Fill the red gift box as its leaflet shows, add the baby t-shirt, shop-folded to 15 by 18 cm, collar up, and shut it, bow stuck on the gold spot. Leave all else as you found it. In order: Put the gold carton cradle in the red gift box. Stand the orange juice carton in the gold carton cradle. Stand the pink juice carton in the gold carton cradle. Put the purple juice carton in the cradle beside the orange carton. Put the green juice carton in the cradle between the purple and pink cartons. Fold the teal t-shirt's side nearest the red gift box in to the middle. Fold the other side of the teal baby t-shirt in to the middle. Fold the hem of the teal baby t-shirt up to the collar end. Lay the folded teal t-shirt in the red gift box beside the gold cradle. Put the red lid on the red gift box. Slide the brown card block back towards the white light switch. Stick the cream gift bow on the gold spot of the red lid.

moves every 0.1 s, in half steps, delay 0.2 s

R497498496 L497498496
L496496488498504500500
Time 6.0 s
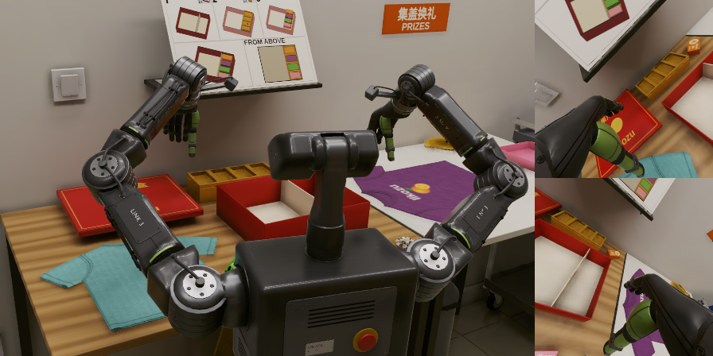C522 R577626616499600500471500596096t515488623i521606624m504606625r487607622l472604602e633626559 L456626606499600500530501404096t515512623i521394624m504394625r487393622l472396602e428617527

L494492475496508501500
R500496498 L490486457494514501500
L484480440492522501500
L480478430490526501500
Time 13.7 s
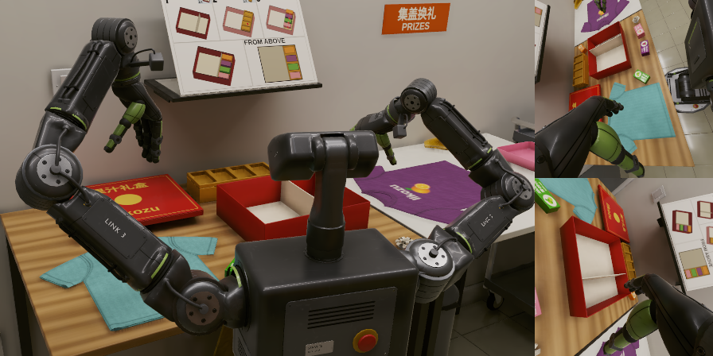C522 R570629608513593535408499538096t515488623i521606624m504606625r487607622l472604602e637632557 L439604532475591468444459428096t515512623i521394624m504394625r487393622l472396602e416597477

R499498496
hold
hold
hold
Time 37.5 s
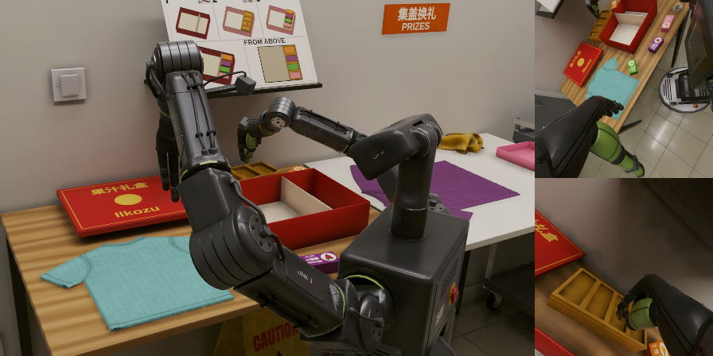C522 R491653667488598517443479580000t514540624i517552625m507544568r490541561l479540555e582639633 L471604480504591459508459409096t515512623i521394624m504394625r487393622l472396602e492597424

Rt501500500i500502501m500500501
Rt498484503i498524504m499502513r500500504l500500501
Rt500457501i498553498m498522538r499505530l502498515
Rt500436490i503569484m497563544r496539552l499514541
Rt501441482i506553481m498577527r496580541l493555546
Rt500462482i504530484r498580517l489583517
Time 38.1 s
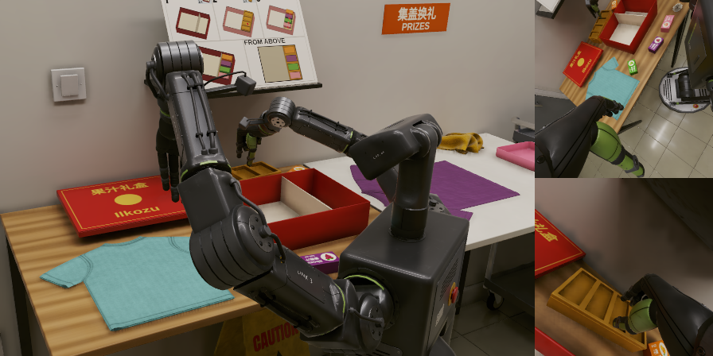C522 R491653667488598517443479579040t513514627i515587628m505552595r490541578l480537564e582639633 L471604480504591459508459409096t515512623i521394624m504394625r487393622l472396602e492597424

Rt500482487i502511491m501527495r502549495l489571488
Ri501506494m501514494l497536478
Rt501498497r501509494
Rt501502501i501499500m500504499r500505497l502503496
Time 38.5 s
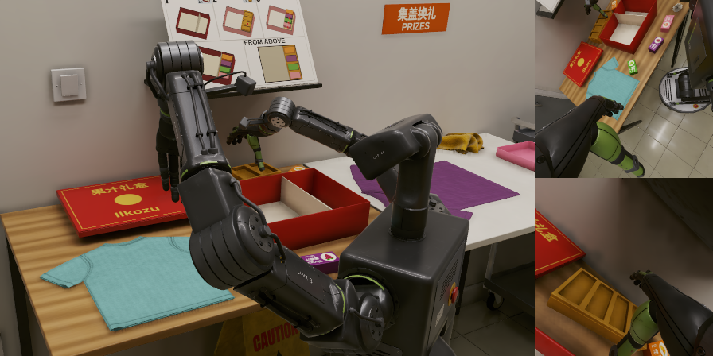C522 R491653667488598517443479579096t514464607i520629609m504624611r488624609l468621589e582639633 L471604480504591459508459409096t515512623i521394624m504394625r487393622l472396602e492597424

R498502502t500503502
R495508507498500498500t500503503i500493505m500497503r500498503l501497503
R490514514496498499500t500504504i500496502m500500501r500496504
R484518516496498499500t500505503i500494503m500498500r500493506l501497503
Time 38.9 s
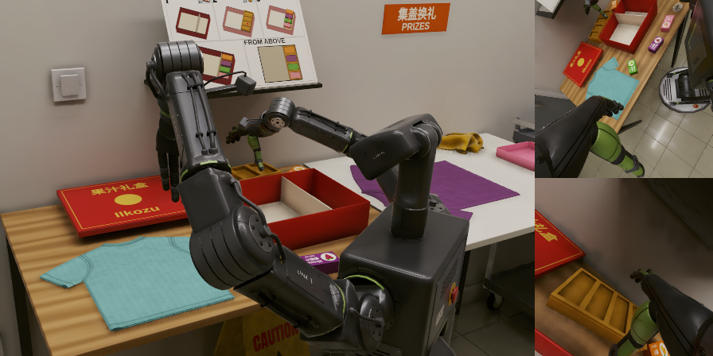C522 R490654667488598517443479579096t515465608i521629609m504629610r488629606l470622587e582640633 L471604480504591459508459409096t515512623i521394624m504394625r487393622l472396602e492597424

R483522521495500497500t500503503i500495504m500495504l500498502
R485524520495500497500t500506504i500497503m500491507r500495504l500497503
R486522518495498497500t500506505i500497503m500491508r500495504l500498502
R488522516493500495500t500502502i500495504m500495504e479496495
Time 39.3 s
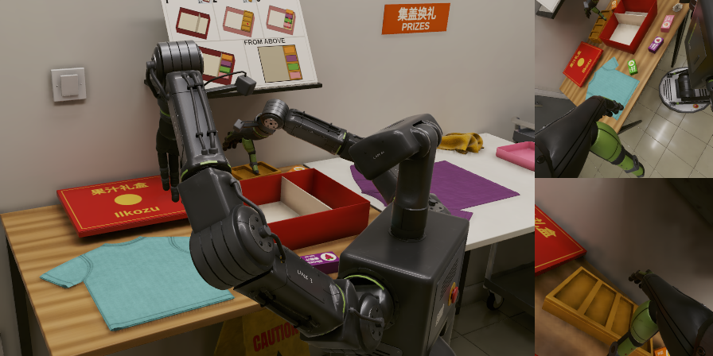C522 R487660672490599512442484580096t515471613i521621614m504623614r488621612l472616594e577641633 L471604480504591459508459409096t515512623i521394624m504394625r487393622l472396602e492597424

R491522509491500493500t500501500m500497502
R495522507491500493500t500501500m500498501r500498501l500499501
R498526502491500491500t500503502i500498501
R498526502491500491500t500504503i500496502l500498501
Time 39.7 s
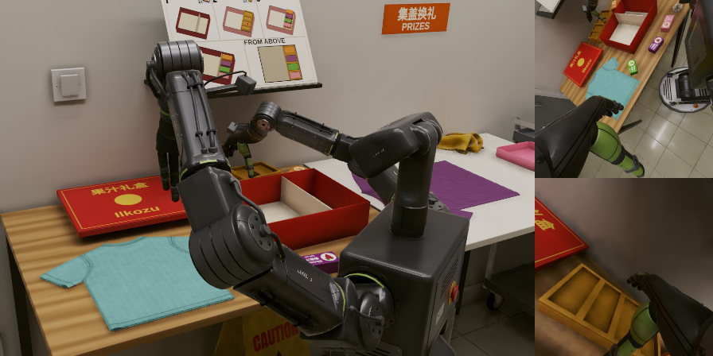C522 R484664674494600507441491580096t515474615i521617618m504618618r488618615l472615595e573640632 L471604480504591459508459409096t515512623i521394624m504394625r487393622l472396602e492596424

R498522500491500495500t500509504i500493503m500497501l500499501
R502516500t500501500i500499500m500499501
R502508500498500498500t500502501i500500499
R502502500t500506503i500498501m500499501
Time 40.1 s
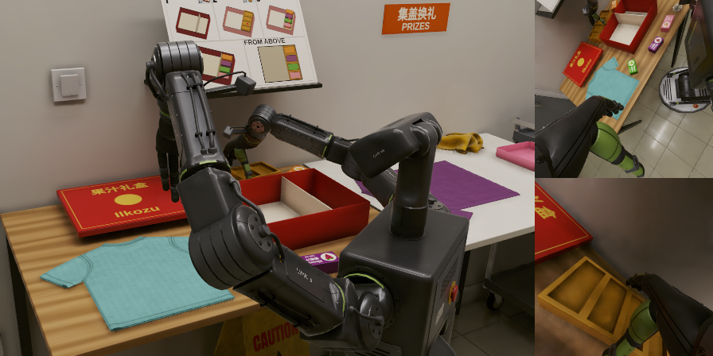C522 R484670675499600500441500580096t515481619i521611620m504615620r488617616l472613596e569642631 L471604480504591459508459409096t515512623i521394624m504394625r487393622l472396602e492596424

Rt500499499i500502499m499500500
Rt500497498
Rt500499500i500500501m500497502r500497502l500497502
Rt500508505i500491506m500488505r500488506l500490507
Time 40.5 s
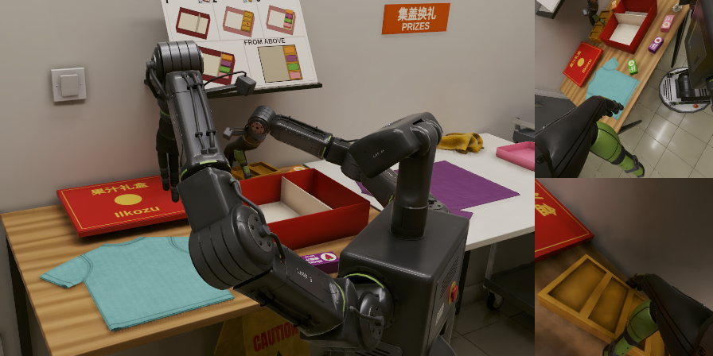C522 R484671675500600500441500580096t515481619i521613619m504615620r488617616l472613596e569642631 L471604480504591459508459409096t515512623i521394624m504394625r487393622l472396602e492596424

Ri500490506
Rt500512504i500487504m500489503r500489504l500491506
Rt500506502i500500499m500493501r500493501l501493504
Ri500499501m500498501l500497502
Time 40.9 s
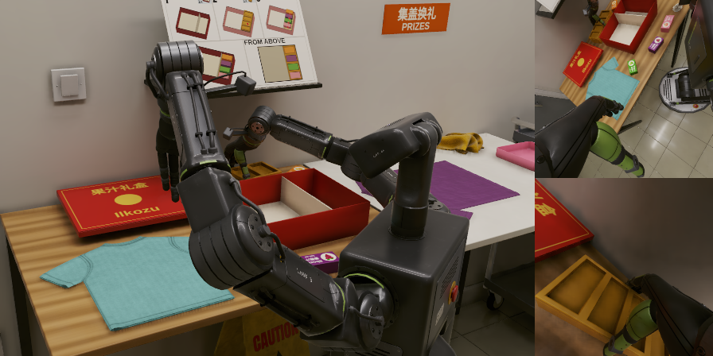C522 R484671675500600500441500580096t515486622i521608623m504605625r488606621l472604602e569642631 L471604480504591459508459409096t515512623i521394624m504394625r487393622l472396602e492596424

Rt500511503i500498501m500498501r500499500
Rt500517504i500492503m500496501r500498501
hold
Rm500494500
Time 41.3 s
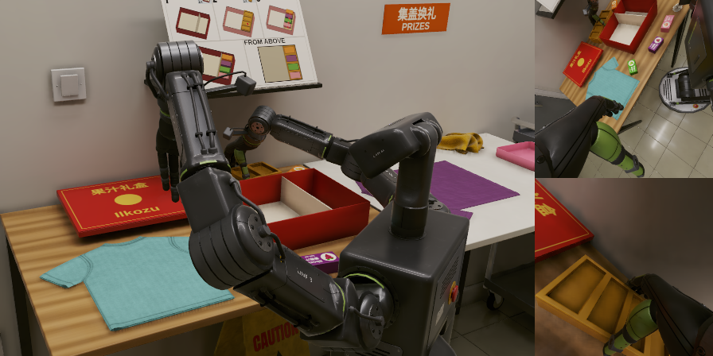C522 R484671675500600500441500580096t515488623i521606624m504604625r488604621l472599605e569642631 L471604480504591459508459409096t515512623i521394624m504394625r487393622l472396602e492596424

hold
Rt499514503
Rr500498500
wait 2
R503494495502500502500
R507488491502502502500
R510480484502504502500
R511474480505504503500m501495501r500497501
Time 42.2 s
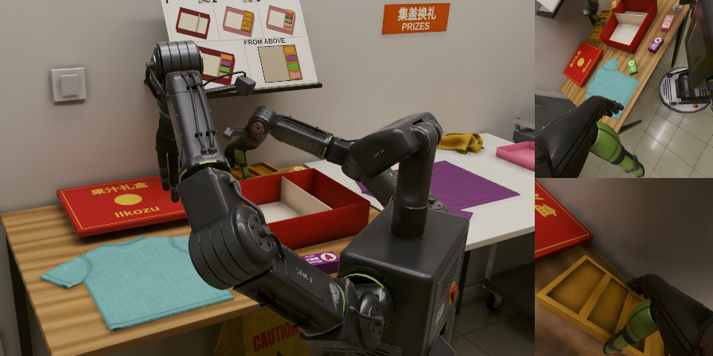C522 R484671674500600500441499581096t515488623i521606624m504603625r488603621l472599605e569642631 L471604480504591459508459409096t515512623i521394624m504394625r487393622l472396602e492596424

R513472478505504503500
R513472480502504502500
R510478484502504502500
R506484487
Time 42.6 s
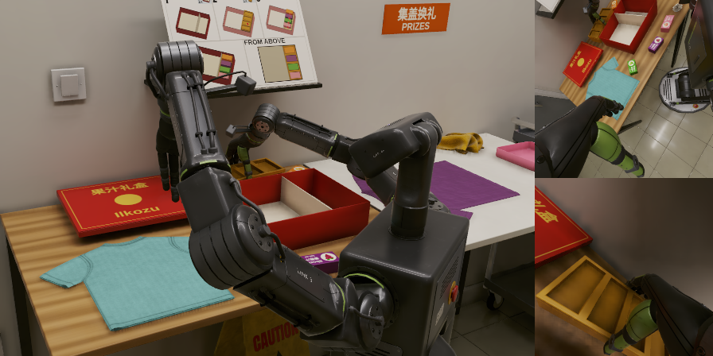C522 R487666670498600503443496582096t515488623i521606624m504603625r488603622l472599605e573641632 L471604480504591459508459409096t515512623i521394624m504394625r487393622l472396602e492596424

R503490492502502502500
hold
R502498500500500500500
hold
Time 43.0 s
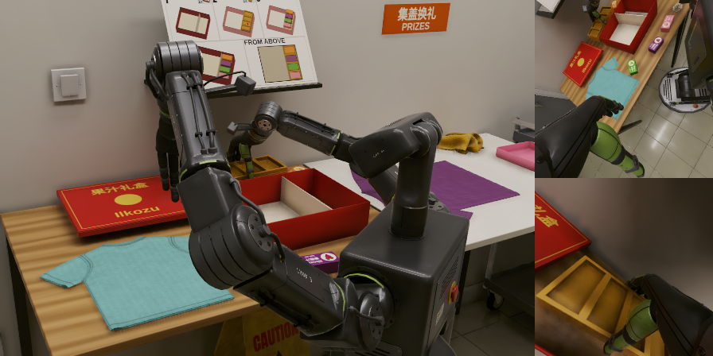C522 R487663669497600505445494583096t515488623i521606624m504603625r488603622l472599605e575640632 L471604480504591459508459409096t515512623i521394624m504394625r487393622l472396602e492596424

hold
R503486495502502502500
R505472491505502503500
R507456489506504503500
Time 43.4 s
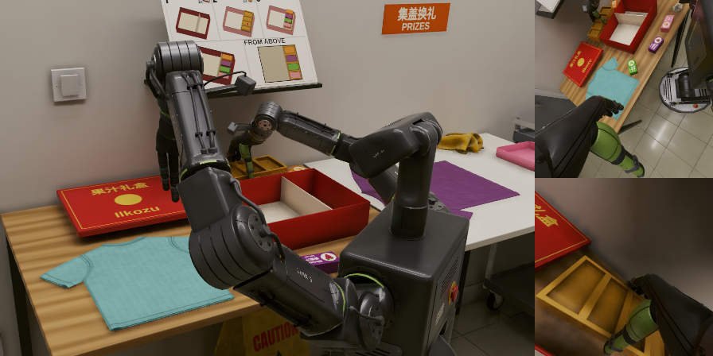C522 R488663669497600505445494584096t515488623i521606624m504603625r488603622l472599605e575640632 L471604480504591459508459409096t515512623i521394624m504394625r487393622l472396602e492596424

R509446489509504505500
R506442487509506507500e505474495
R508444487509506505500
R512448484509502505500
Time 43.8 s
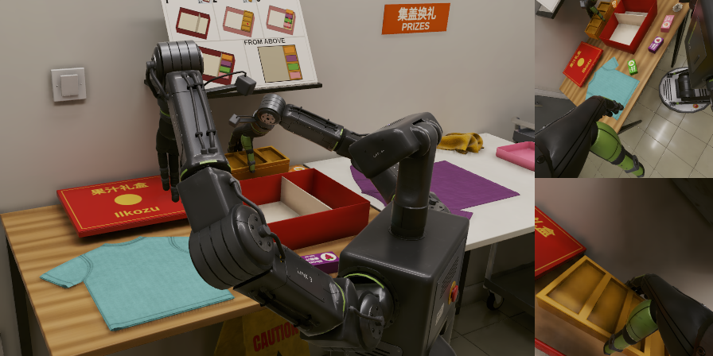C522 R489654667494599510448488584096t515488623i521606624m504603625r488603622l472599605e576638632 L471604480504591459508459409096t515512623i521394624m504394625r487393622l472396602e492596424

R516452484506498503500
R528468480502490502500
R539482474500480498500
R546490471497474496500
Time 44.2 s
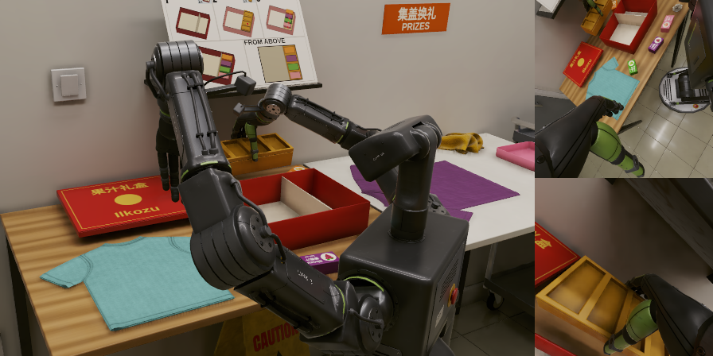C522 R491644664491598515449482584096t515488623i521606624m504603625r488603622l472599605e577634632 L471604480504591459508459409096t515512623i521394624m504394625r487393622l472396602e492597425

R548494471497472496500
R548496471495472497500
R548496471495472497500
R548494471495472497500
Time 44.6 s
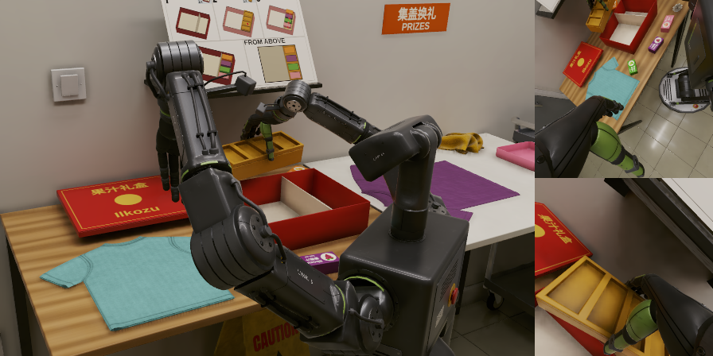C522 R502643657490599512431485571096t515488623i521605624m504603625r488603622l472599605e591636634 L471604480504591459508459409096t515512623i521394624m504394625r487393622l472396602e492597425

R548494471495472495500
R548494471495472495500e546502498
R546496471495472497500
R546494471495472497500
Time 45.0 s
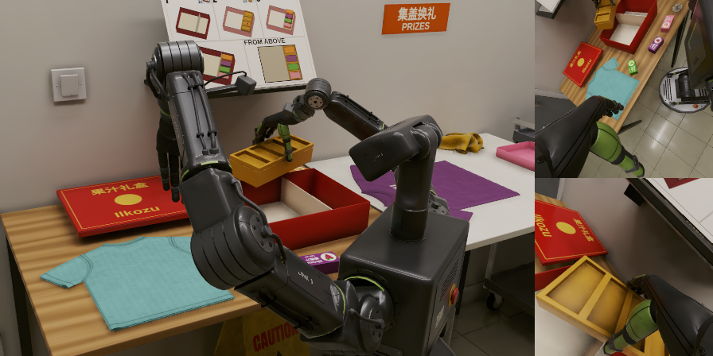C522 R512642651491599507418489556096t515488623i521605624m504603625r488603622l472599605e601638634 L471604480504591459508459409096t515512623i521394624m504394625r487393622l472396602e492597425

R546496471497472494500t499514503i499494502m500495500r501497501
R543496474497472496500
R539498478497472496500
R532500483497470496500
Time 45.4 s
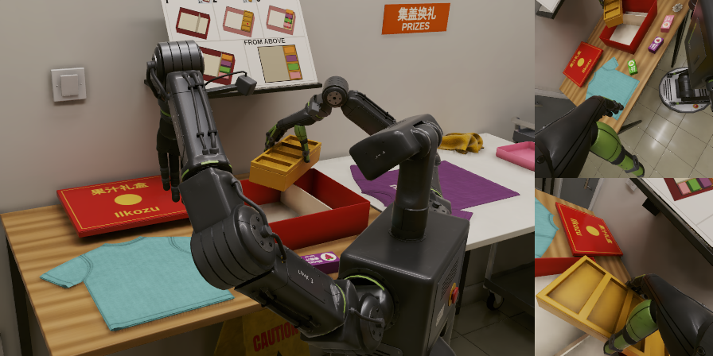C522 R521642646493600504409492540096t515489623i521606624m504603625r488603622l472599605e607639633 L471604480504591459508459409096t515512623i521394624m504394625r487393622l472396602e492597424

R526502486499470496500
R525502488500472498500
R526500486500472498500
R526502486499472496500
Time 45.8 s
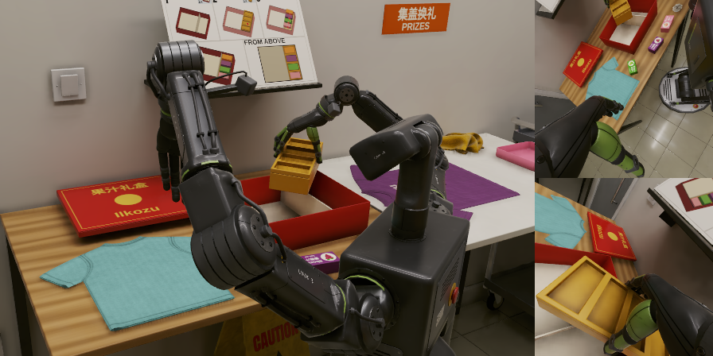C522 R528643643494600502402494519096t515489623i521606624m504603625r488603622l472599605e613641632 L471604480504591459508459409096t515512623i521394624m504394625r487393622l472396602e492597424

R525502488499470496500
R525502488499470496500
R527502488500472498500
R526502486500472498500
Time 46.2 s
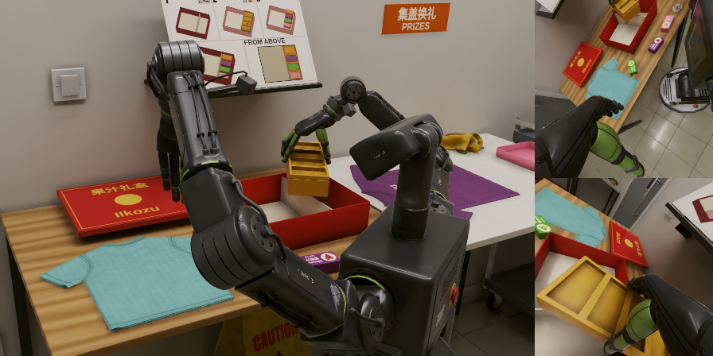C522 R534643640496600501400496494096t515489623i521606624m504603625r488603622l472599605e616643631 L471604480504591459508459409096t515512623i521394624m504394625r487393622l472396602e492597424

R526502486500470498500
R525502488499470496500
R525502488499472496500
R524500487499472496500
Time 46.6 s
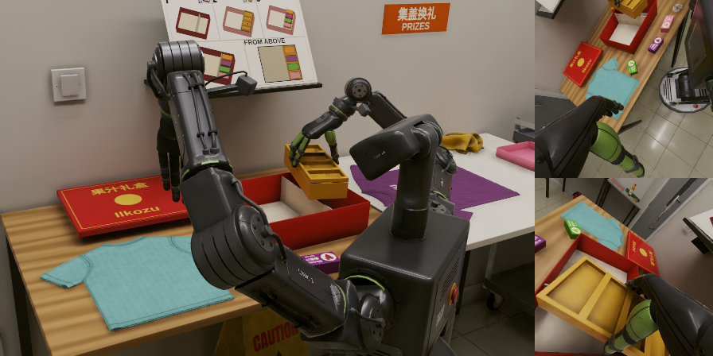C522 R540644638497600501403498475096t515489623i521606624m504603625r488603622l472599605e618643631 L471604480504591459508459409096t515512623i521394624m504394625r487393622l472396602e492597424

R524500487500472498500
R521500489500476498500
R515500492500484498500
R505500495500492498500
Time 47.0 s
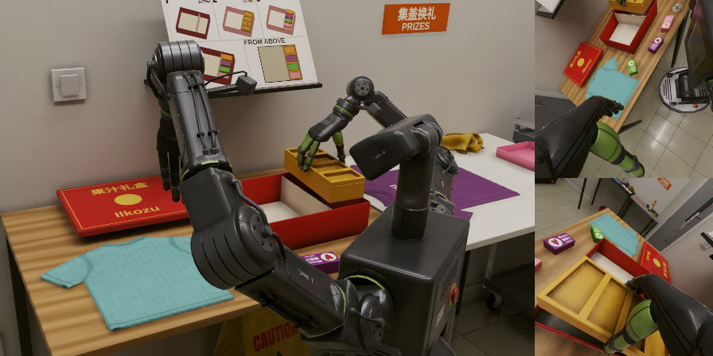C522 R545645635499600500411500454096t515489623i521606624m504603625r488603622l472599605e619644630 L471604480504591459508459409096t515512623i521394624m504394625r487393622l472396602e492597424

hold
hold
hold
hold
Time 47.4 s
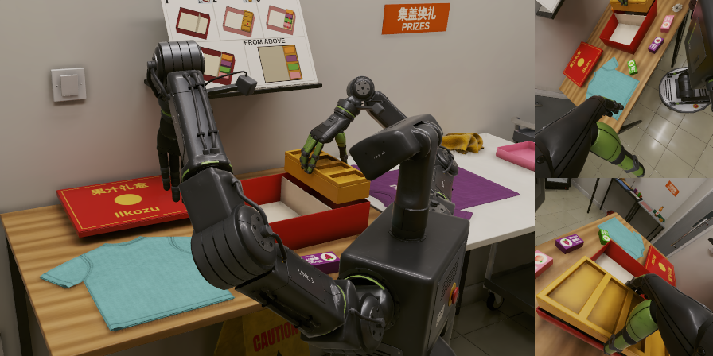C522 R546645635500600500413500451096t515489623i521606624m504603625r488603622l472599605e619644631 L471604480504591459508459409096t515512623i521394624m504394625r487393622l472396602e492597424

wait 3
R500502500
R500504500
R500508500
R502510500
R502512500t499513503i500492502r500497501
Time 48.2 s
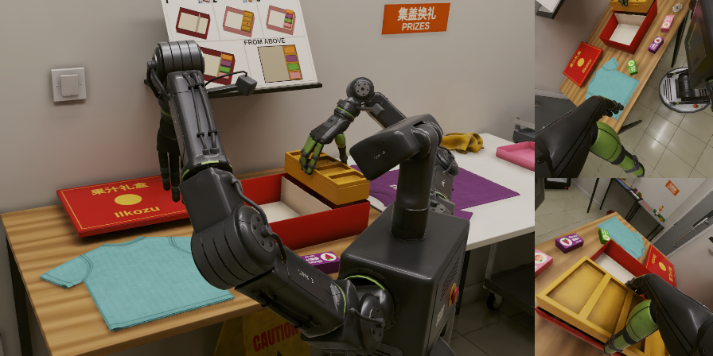C522 R546647635500600500413500451096t515489623i521606624m504603625r488603622l472599605e620644630 L471604480504591459508459409096t515512623i521394624m504394625r487393622l472396602e492597424

R500510498
R500510498
R500512498
R500512498
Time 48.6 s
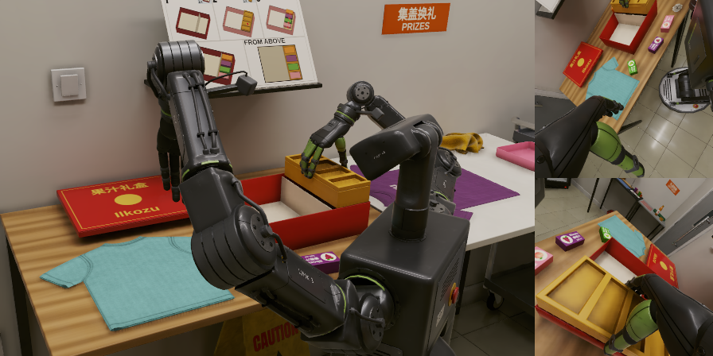C522 R546650635500600500413500451096t514488623i521605624m504603625r488603622l472599605e622645630 L471604480504591459508459409096t515512623i521394624m504394625r487393622l472396602e492597424

R500510498
R500508498
R500506498
hold
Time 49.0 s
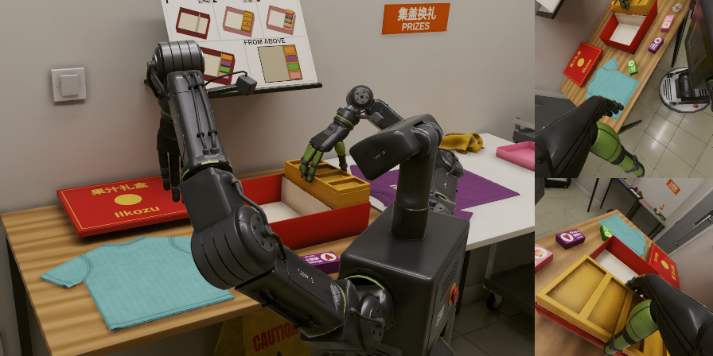C522 R547652635500600500413500451096t514488623i521605624m504603625r488603622l472599605e623646629 L471604480504591459508459409096t515512623i521394624m504394625r487393622l472396602e492597424

hold
hold
R500500498
R500504498
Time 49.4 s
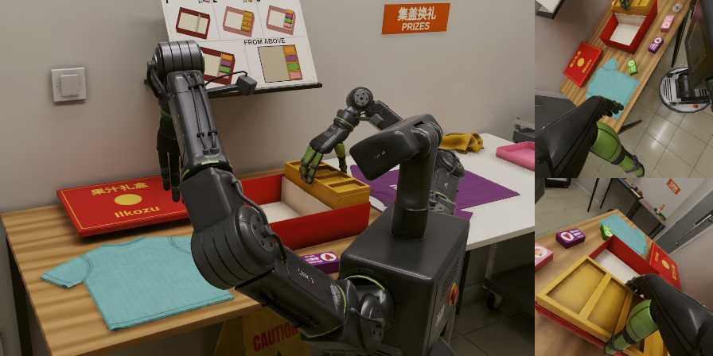C522 R547653635500600500413500451096t514488623i521605624m504603625r488603622l472599605e623646629 L471604480504591459508459409096t515512623i521394624m504394625r487393622l472396602e492597424

R500508498
R500508498502500502500
R500510498
R500510498502500502500
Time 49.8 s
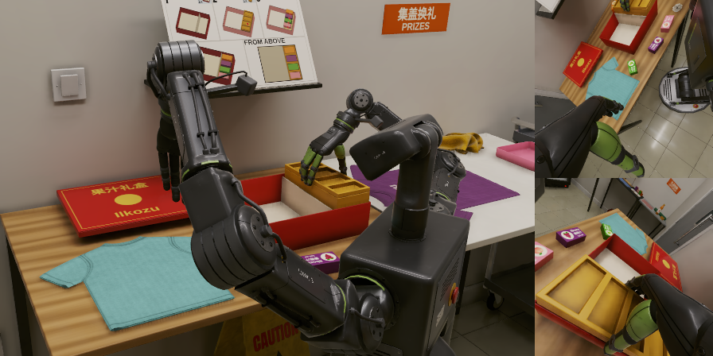C522 R547654635500600500413500451096t514488623i521605624m504603625r488603622l472599605e624646629 L471604480504591459508459409096t515512623i521394624m504394625r487393622l472396602e492597424

R500510498
R499510496
R500508498502500500500
R500504498
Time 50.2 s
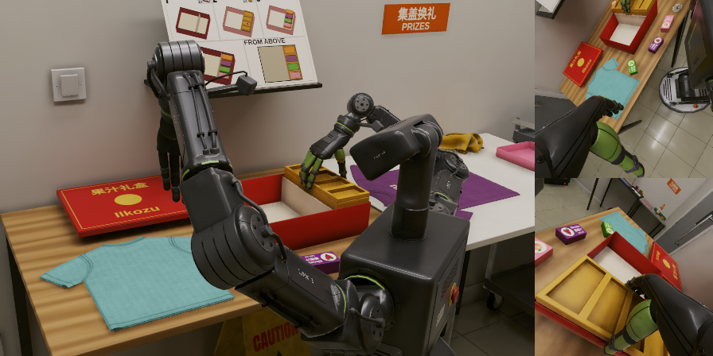C522 R547657635499600502413500451096t514488623i521605624m504603625r488603622l472599605e626647628 L471604480504591459508459409096t515512623i521394624m504394625r487393622l472396602e492597424

hold
hold
Rt500514503i500495502m500496500
hold
